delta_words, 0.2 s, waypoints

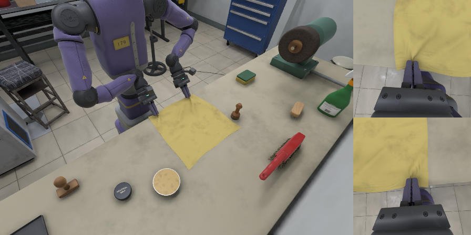R -91 578 535, 45 71 -55, -77 -1 -64, 2. L 58 578 654, 42 75 -51, -77 0 -64, 2. Camera 1414, 1 75 66, 100 -1 0

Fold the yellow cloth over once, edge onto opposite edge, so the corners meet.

R down 1 tipaway 0 close 2 L left 1 down 3 tipaway 0 open 3
